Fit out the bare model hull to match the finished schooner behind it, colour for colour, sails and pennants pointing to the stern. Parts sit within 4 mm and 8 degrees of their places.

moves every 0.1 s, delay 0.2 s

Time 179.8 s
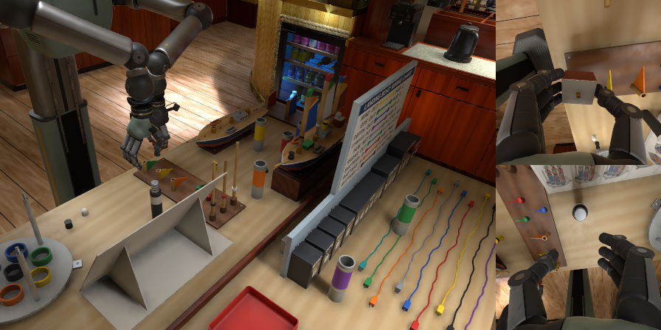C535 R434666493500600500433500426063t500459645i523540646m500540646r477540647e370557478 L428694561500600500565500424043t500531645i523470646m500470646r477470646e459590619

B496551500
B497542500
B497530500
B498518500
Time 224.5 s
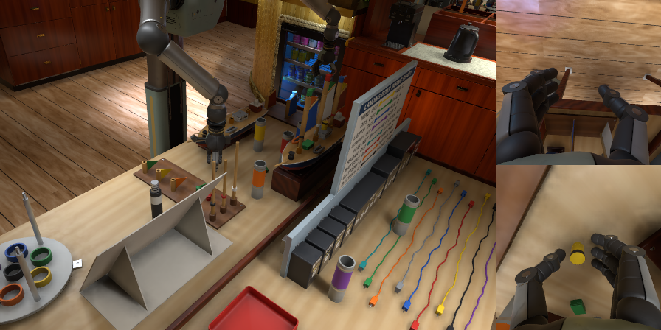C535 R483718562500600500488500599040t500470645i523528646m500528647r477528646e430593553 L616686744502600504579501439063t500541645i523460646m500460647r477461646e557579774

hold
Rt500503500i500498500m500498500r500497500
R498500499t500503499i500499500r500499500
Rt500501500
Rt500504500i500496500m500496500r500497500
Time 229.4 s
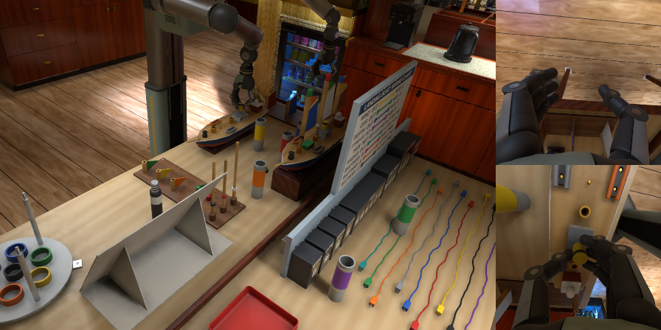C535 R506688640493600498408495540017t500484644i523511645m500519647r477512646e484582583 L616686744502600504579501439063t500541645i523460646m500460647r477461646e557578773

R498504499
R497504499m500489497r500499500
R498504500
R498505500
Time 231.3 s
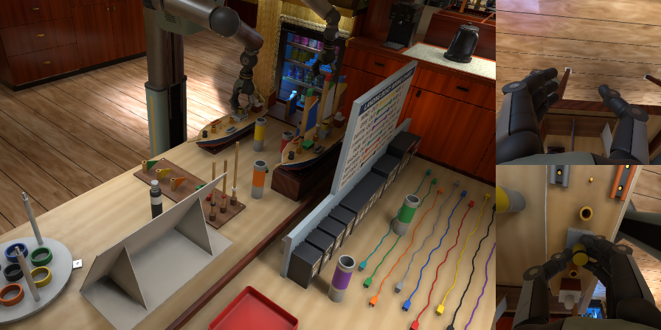C535 R506694640492600498408494539020t500482645i523512645m500520648r477512645e485585584 L616686744502600504579501439063t500541645i523460646m500460647r477461646e557578773

Rt500490500i500513501m500508499r500513501
Rt500491500i500512501r500512501
Rm500503499
Rr500504500
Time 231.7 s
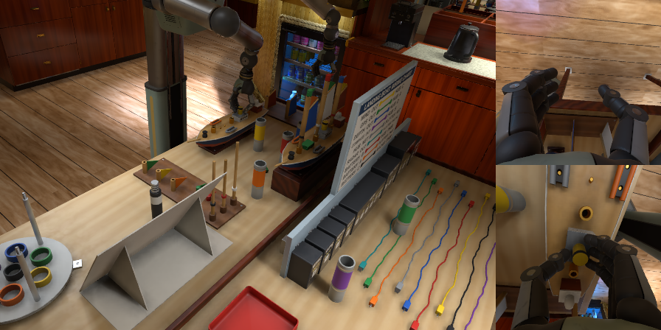C535 R506694640492600498408494539030t500477645i523520646m500525647r477519646e485585584 L616686744502600504579501439063t500541645i523460646m500460647r477461646e557578773

Rt500498500i500502500r500502500
hold
R498498500
R498492500
R499485500
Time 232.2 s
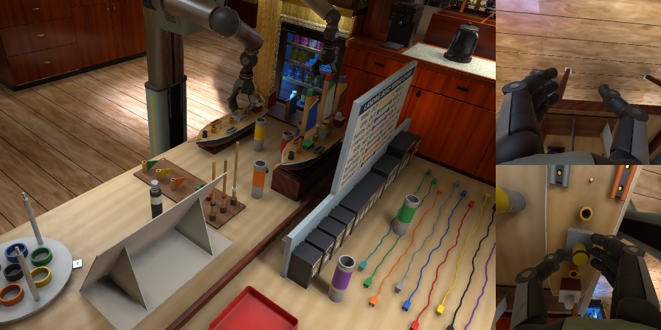C535 R506693640492600498408494539039t500471645i523528646m500528647r477527647e485585584 L616686744502600504579501439063t500541645i523460646m500460647r477461646e557578773

R499481500
R499482500
R498488500
hold
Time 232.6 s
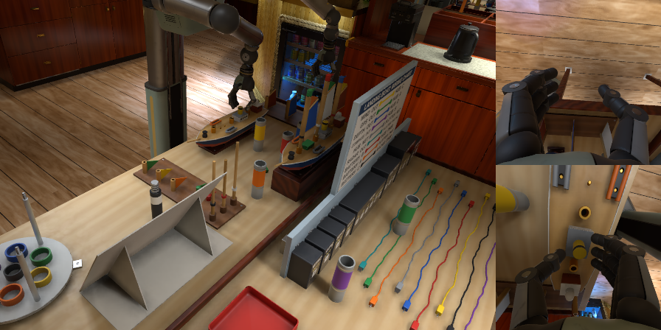C535 R506688640492600498408494539040t500471645i523528646m500528647r477528647e485581583 L616686744502600504579501439063t500541645i523460646m500460647r477461646e557578773

hold
hold
hold
hold
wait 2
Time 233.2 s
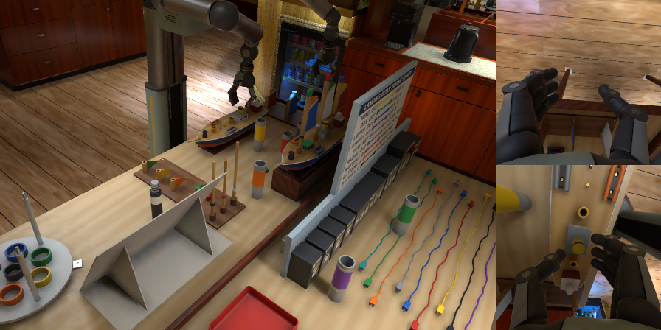C535 R506685640492600498408494539040t500471645i523528646m500528647r477528647e484579583 L616686744502600504579501439063t500541645i523460646m500460647r477461646e557578773

R500486492500502500500t500497500i500503500m500503500r500503500
R503474482500504500500
R508475467500509500500r500503500e482478481
R511483455501513500500e478474480
R514490448501515499500e476480480
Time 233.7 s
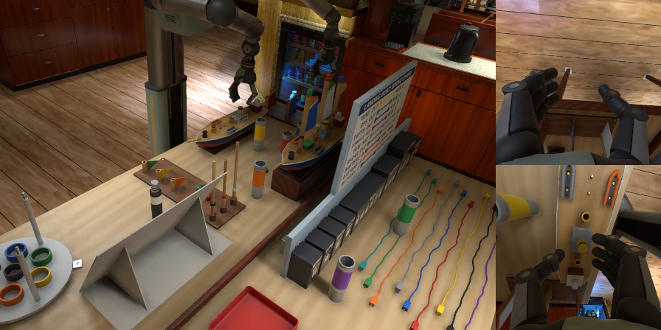C535 R507679635492600498410494543044t500469645i523530646m500530647r477530647e482576580 L616686744502600504579501439063t500541645i523460646m500460647r477461646e557578773

R515496446501516499500e476492480
R515500446501516499500e478500482
R515501446501516500500e483502487
R515501447500515500500
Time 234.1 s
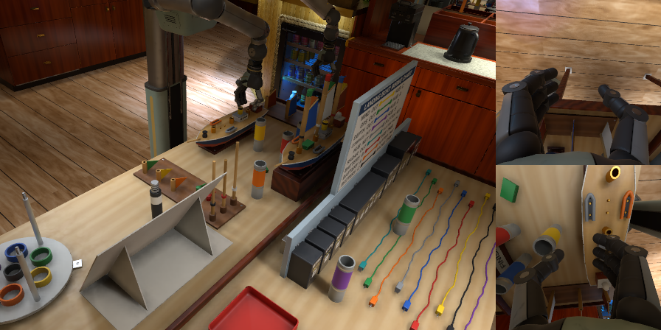C535 R514675613493600501422493563045t500468645i523531646m500531647r477531647e471568571 L616686744502600504579501439063t500541645i523460646m500460647r477461646e557578773

R515501447500515499500
R514504448500516498500
R513510448500516499500
R513518451500515499500
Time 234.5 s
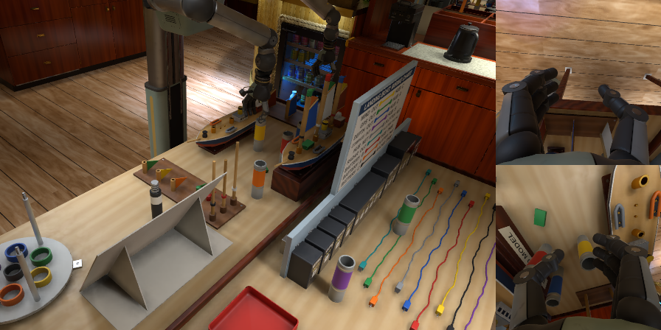C535 R522676589494600504439493579045t500468645i523531646m500531647r477531647e465569565 L616686744502600504579501439063t500541645i523460646m500460647r477461646e557578773

R512528456500515499500
R509539466500516498500
R506546477500515498500
R502551487500510499500
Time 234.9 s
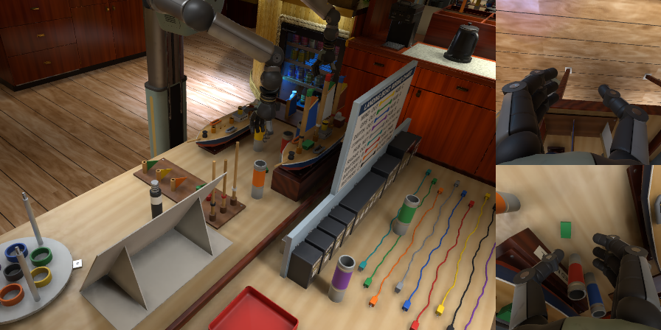C535 R528686569496600506459493591045t500468645i523531646m500531647r477531647e465576565 L616686744502600504579501439063t500541645i523460646m500460647r477461646e557578773

R500550495
R499543499499501499500
R499533500
R499518501
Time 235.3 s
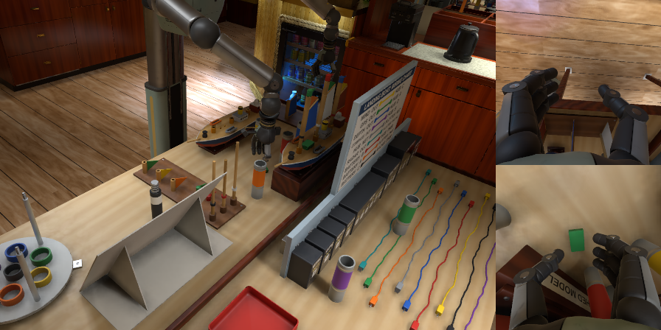C535 R530708564497600507471492595045t500468645i523531646m500531647r477531647e470591570 L616686744502600504579501439063t500541645i523460646m500460647r477461646e557578773

hold
hold
hold
hold
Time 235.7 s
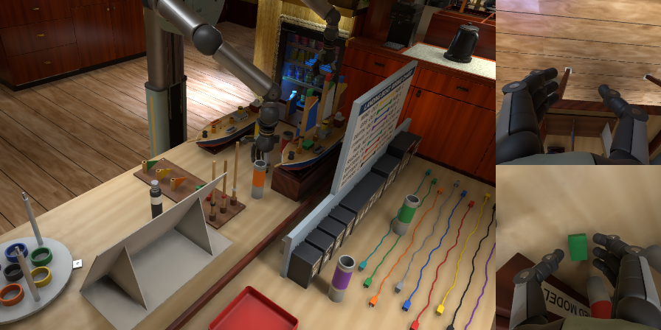C535 R530714564498600507471493595045t500468645i523531646m500531647r477531647e471598573 L616686744502600504579501439063t500541645i523460646m500460647r477461646e557578773

hold
R501506501
R503512503500499500500
R502514503
R500510502
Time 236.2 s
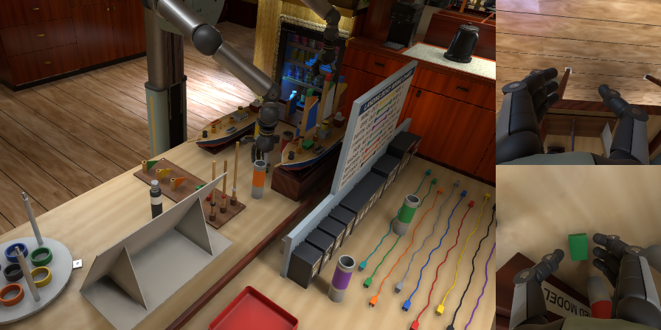C535 R530715564498600507471493595045t500468645i523531646m500531647r477531647e472598574 L616686744502600504579501439063t500541645i523460646m500460647r477461646e557578773

R498505501
hold
R497500500
hold
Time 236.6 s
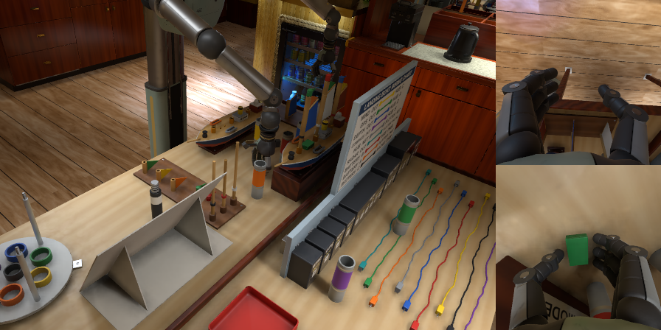C535 R531720565498600507470493595045t500468645i523531646m500531647r477531647e474602577 L616686744502600504579501439063t500541645i523460646m500460647r477461646e557578773

Rt500501500i500499500m500498500r500498500
R498501500t500502500m500499500r500499500
R497501500t500506499i500497499m500497499r500497499
R497501500501499500500t500509498i500495499m500495499r500495499
Rt500511498i500495499m500494499r500494499
Rt500509498i500495499r500495499
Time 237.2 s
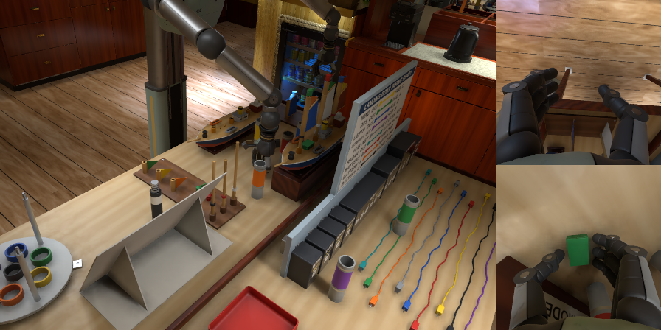C535 R531720565498600506470494595043t500469645i523530646m500530646r477530647e474602577 L616686744502600504579501439063t500541645i523460646m500460647r477461646e557578773

Rt500508499i500495500m500495500r500495500
Rt500506499i500495500m500495500r500495500
Rt500506499
Rt500507498i500495499m500495499r500495499
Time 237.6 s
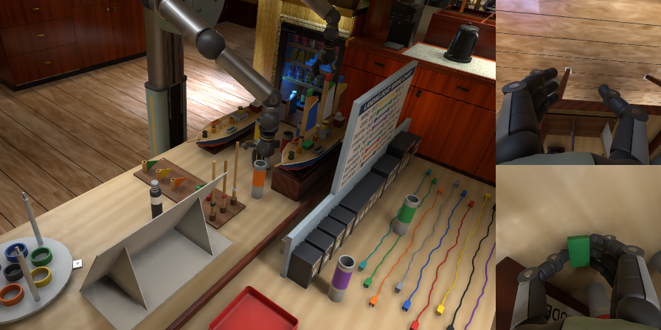C535 R531720565498600507469493595028t500478643i523524646m500524646r477524646e474603577 L616686744502600504579501439063t500541645i523460646m500460647r477461646e557578773

R498499500t500508498m500495499r500495499
R498495500
R498490500
R498485500
R497482501
R495480504
